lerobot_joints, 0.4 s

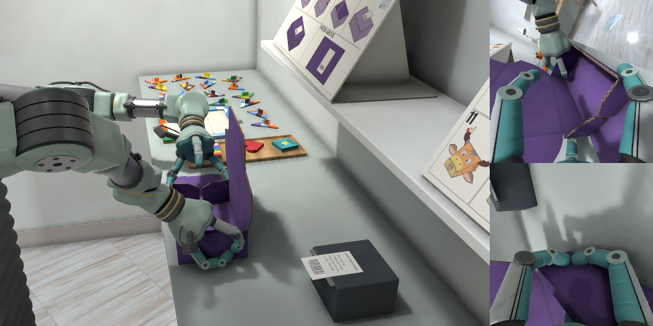R joints 104 3 -136 91 -151 62 133, 660 -22 780, 73 -2 -68, -57 54 -62, 9, tips 0 -11 132, 9 4 131, -13 9 133. L joints 63 38 -58 58 -73 90 129, 605 163 843, 3 -94 -35, -87 15 -48, 141, tips 0 82 146, 53 -31 150, -80 -45 140. Torso joints 235. Base. Camera 558 -853 1386, 13 89 -44, 99 -14 1
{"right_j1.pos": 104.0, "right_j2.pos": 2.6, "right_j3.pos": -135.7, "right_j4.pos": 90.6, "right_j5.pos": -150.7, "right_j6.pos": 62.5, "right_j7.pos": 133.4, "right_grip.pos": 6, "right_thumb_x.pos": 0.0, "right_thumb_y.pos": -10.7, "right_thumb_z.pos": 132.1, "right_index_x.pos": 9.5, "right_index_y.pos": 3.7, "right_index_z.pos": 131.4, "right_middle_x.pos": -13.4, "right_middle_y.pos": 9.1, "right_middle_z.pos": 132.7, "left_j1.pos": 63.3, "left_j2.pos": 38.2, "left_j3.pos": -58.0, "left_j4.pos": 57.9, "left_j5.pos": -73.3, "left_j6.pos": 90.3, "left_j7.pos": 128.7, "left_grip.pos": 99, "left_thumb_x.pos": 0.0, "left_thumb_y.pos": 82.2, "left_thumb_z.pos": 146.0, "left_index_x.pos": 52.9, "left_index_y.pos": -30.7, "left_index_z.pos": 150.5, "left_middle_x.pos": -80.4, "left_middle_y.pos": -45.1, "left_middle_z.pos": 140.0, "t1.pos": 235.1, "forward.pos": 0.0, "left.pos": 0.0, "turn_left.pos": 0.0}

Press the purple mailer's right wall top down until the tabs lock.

{"right_j1.pos": 104.4, "right_j2.pos": 3.1, "right_j3.pos": -133.8, "right_j4.pos": 88.0, "right_j5.pos": -141.0, "right_j6.pos": 59.8, "right_j7.pos": 125.2, "right_grip.pos": 4, "right_thumb_x.pos": 0.0, "right_thumb_y.pos": -10.2, "right_thumb_z.pos": 131.8, "right_index_x.pos": 7.6, "right_index_y.pos": 5.1, "right_index_z.pos": 131.1, "right_middle_x.pos": -11.7, "right_middle_y.pos": 7.2, "right_middle_z.pos": 131.0, "left_j1.pos": 63.2, "left_j2.pos": 38.2, "left_j3.pos": -58.0, "left_j4.pos": 58.1, "left_j5.pos": -73.2, "left_j6.pos": 90.1, "left_j7.pos": 129.1, "left_grip.pos": 84, "left_thumb_x.pos": 2.0, "left_thumb_y.pos": 69.2, "left_thumb_z.pos": 150.0, "left_index_x.pos": 46.9, "left_index_y.pos": -26.7, "left_index_z.pos": 150.5, "left_middle_x.pos": -69.4, "left_middle_y.pos": -34.1, "left_middle_z.pos": 146.0, "t1.pos": 235.3, "forward.pos": 0.0, "left.pos": 0.0, "turn_left.pos": 0.0}
